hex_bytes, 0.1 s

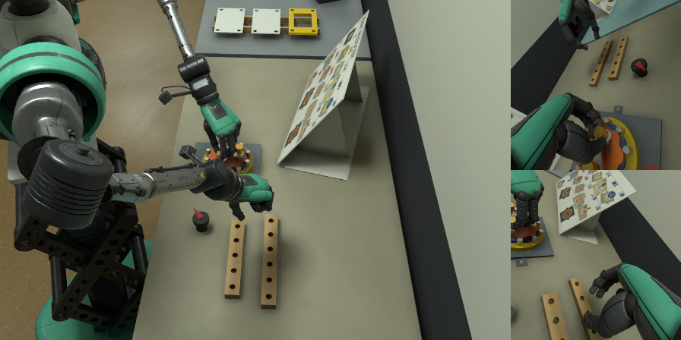R -12 922 773, 2 100 2, 79 -3 61, 30, tips 15 24 124, 23 69 125, 6 70 125, -10 40 66, -22 39 60. L -89 972 1009, 3 100 -3, -64 4 77, 14, tips 15 -32 124, 24 -62 125, 5 -59 125, -10 -40 59, -21 -40 54. Base. Camera 1051, 0 72 70, 100 0 0

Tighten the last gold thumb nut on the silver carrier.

800800800800800800B098008008008008008008008008008008008008008008008038007F9800800800D387F980C80380B7EE8018007EC802800800800800800800800800800
